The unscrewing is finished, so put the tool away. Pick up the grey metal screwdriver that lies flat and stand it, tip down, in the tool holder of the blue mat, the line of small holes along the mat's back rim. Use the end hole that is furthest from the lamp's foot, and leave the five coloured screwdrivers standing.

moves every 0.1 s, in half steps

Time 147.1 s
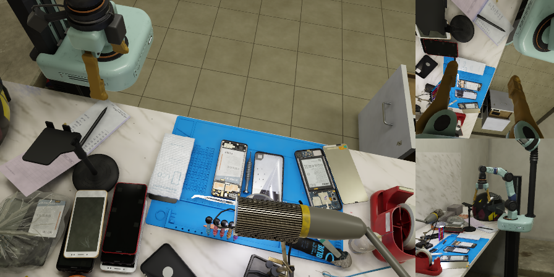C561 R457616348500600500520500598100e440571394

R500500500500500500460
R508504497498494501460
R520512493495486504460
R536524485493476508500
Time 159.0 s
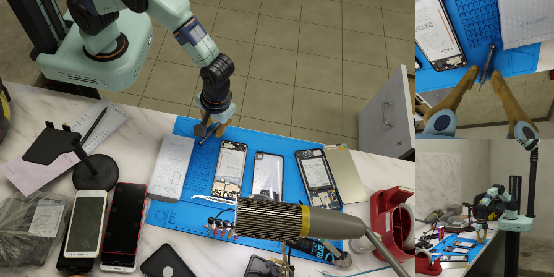C561 R509675355505600506423500563026e472590378

R504498505525500480500
R502500503516500485500
R501500502507500492500
hold
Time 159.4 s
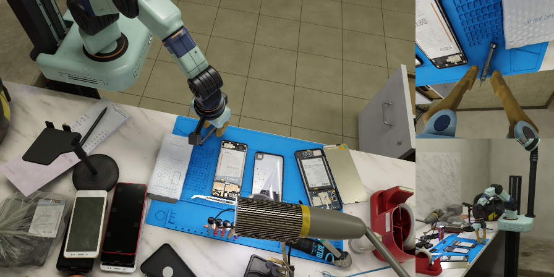C561 R510675355514598516423500563026e469590374

hold
hold
R500504500500498500500
R497508500500496500500
R499510498
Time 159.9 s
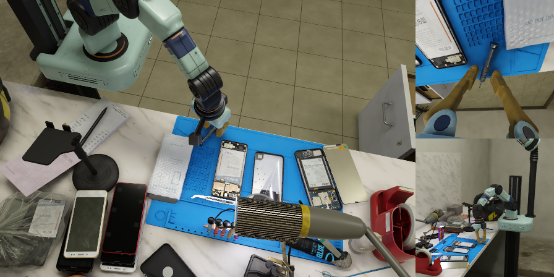C561 R509676355513598516422500562026e469591374

R500512500
R500510500
hold
R500506500501500502475
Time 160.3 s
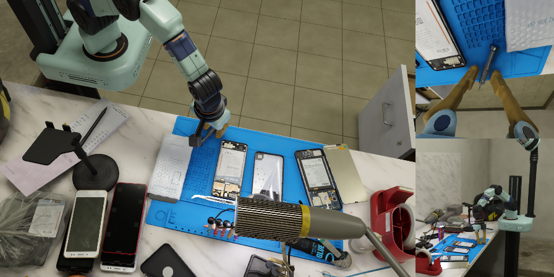C561 R509677355513598516422500562025e470592374

hold
R500506500500500500500
hold
hold
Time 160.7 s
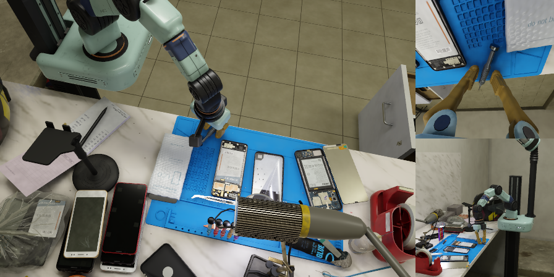C561 R509677355513598516422500562021e470592373

hold
hold
hold
R500498500
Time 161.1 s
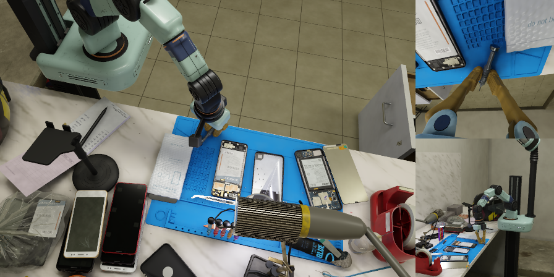C561 R509678355513598516422500562011e470592373

R500490500
R502478499
R500464500
R500466500
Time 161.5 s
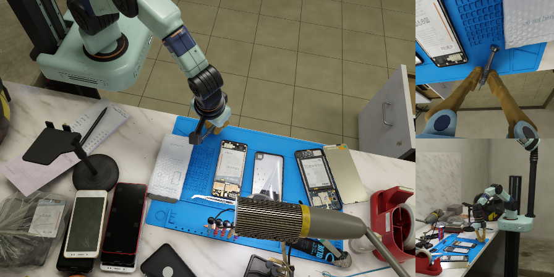C561 R509673355513598516422500562011e469590375

R500482500
R500496500
hold
hold
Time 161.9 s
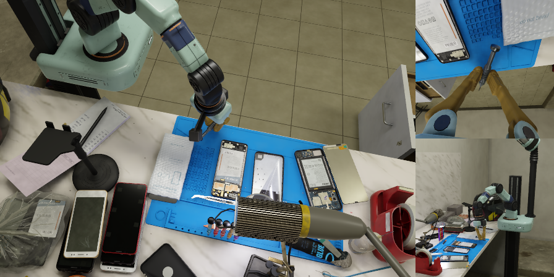C561 R509671355513598516422500562011e468589375

R494488482489498506500
R486474463480498513500
R481466449475498517500
R478468439469496519500
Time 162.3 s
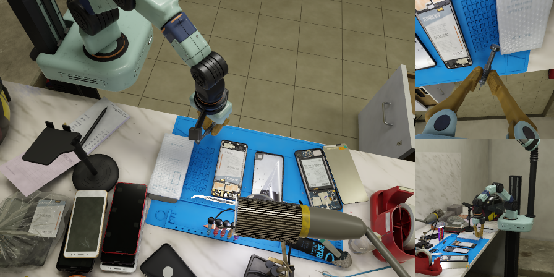C561 R507666349505600505421501561011e468588376

R477470434467496520500
R477472437466496521500
R477476437466496521500
R478478439466496521500
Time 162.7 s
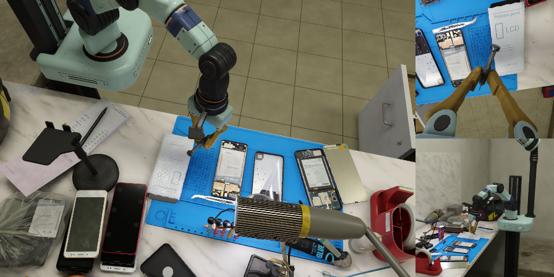C561 R502660335491598481419504558011e469588377

R478480439466496521500
R481482439465496520500
R481486442466496518500
R481490442467496520500
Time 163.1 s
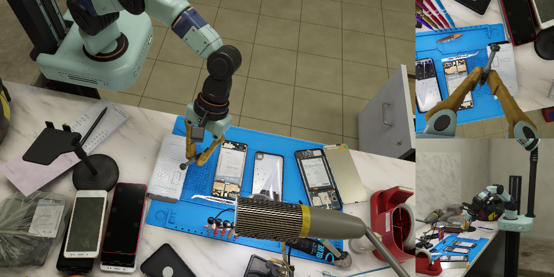C561 R497657322479588458416506555011e471591376

R482492443466496521500
R482494443466496521500
R483498445465496520500
R483500445465496520500
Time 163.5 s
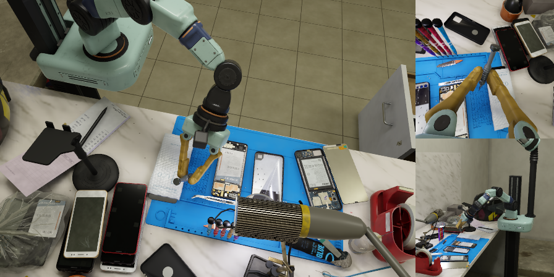C561 R493656310468572438414506551011e474595375

R484504447467496520500
R483508448467496520500
R483512448466496521500
R484514449466494521500
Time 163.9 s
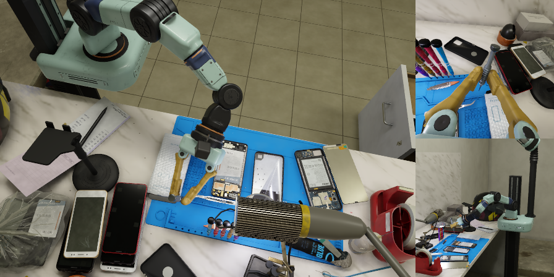C561 R489657298460549423412505548011e477604371

R487516457467494520500
R490516467468496517500
R493514478475496514500
R496512485485498509500
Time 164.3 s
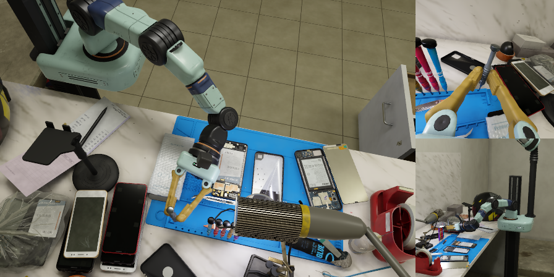C561 R487660291458528414411504545011e479616368

R497508490
R498506494
hold
hold
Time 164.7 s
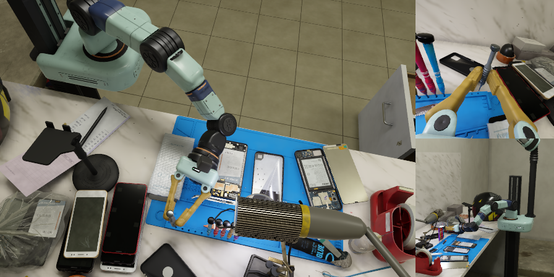C561 R487661289457523412410503544011e479619368

hold
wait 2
R501504502
R501508504
R500508503
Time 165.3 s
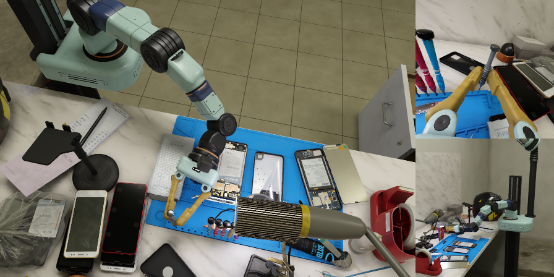C561 R487662290457523412410503544011e480620368

R500506500
R500504500
hold
hold
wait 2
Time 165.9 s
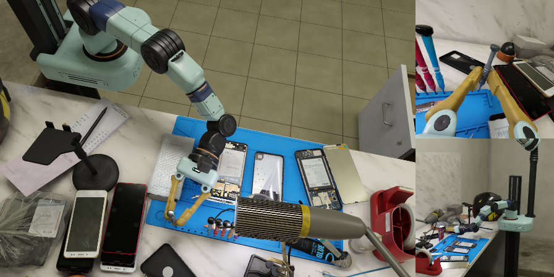C561 R487663290457523412410503544011e480620368

R502500499
R502502499
R500504500
R500504500
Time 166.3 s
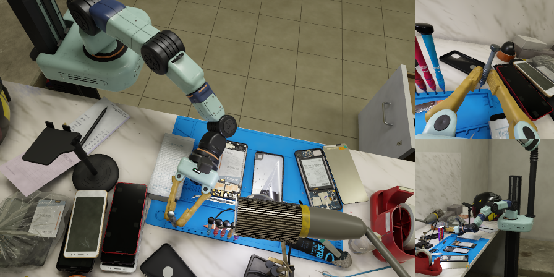C561 R487664290457523412410503544011e480621368

hold
hold
R500500500
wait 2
R500504500
R500508500
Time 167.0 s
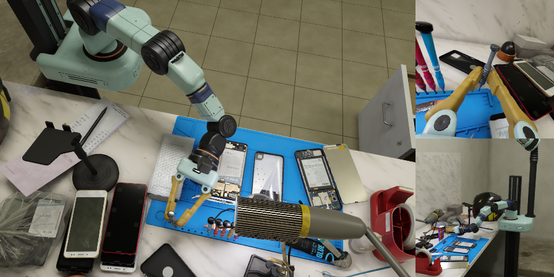C561 R487664290457523412410503544011e480621368

hold
hold
R500502500500500500525
hold
hold
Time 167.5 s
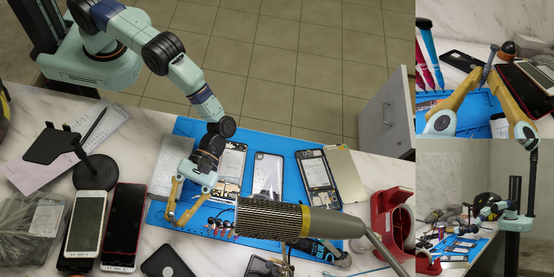C561 R487665290457522412410503544011e480622368

hold
hold
hold
hold
R505498509
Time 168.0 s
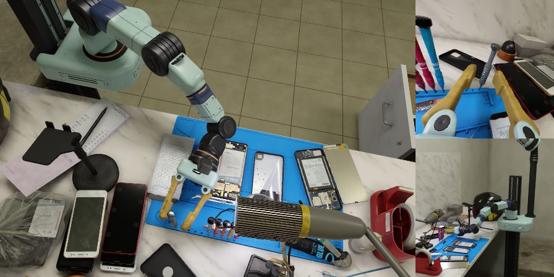C561 R487665290457523412410503544036e480622368

R509496518
R516492531
R519486541500500500514
R523472550
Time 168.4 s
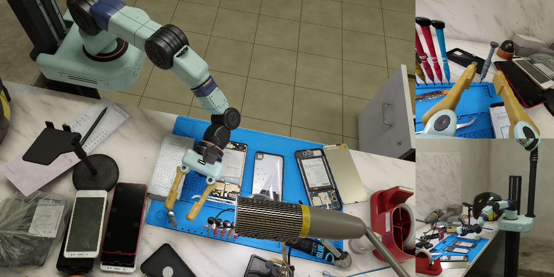C561 R490663296458522412410503544036e482619371

R526460550
R520456540
R512462529
R505476514
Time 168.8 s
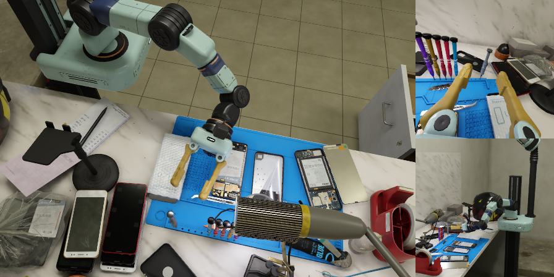C561 R494655305458523412410503544050e484611377

R501492504
hold
hold
hold
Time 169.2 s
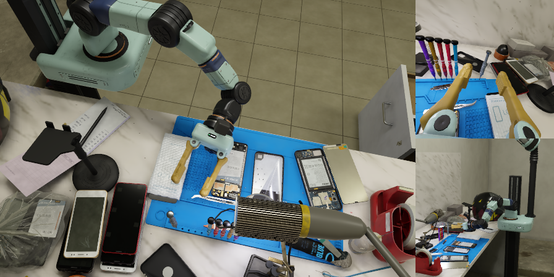C561 R495654306458523412410503544050e484610377

hold
hold
hold
hold
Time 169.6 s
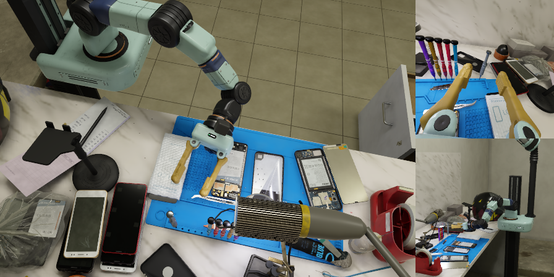C561 R495654306457522412410503544050e484610377

hold
hold
hold
hold
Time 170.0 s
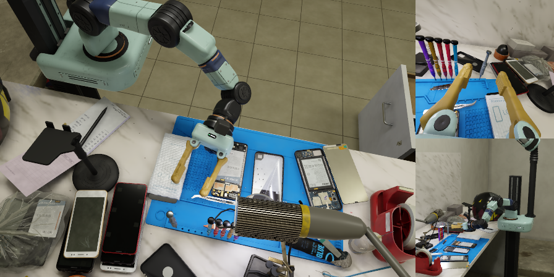C561 R495654306457522412410503544050e484610377

done
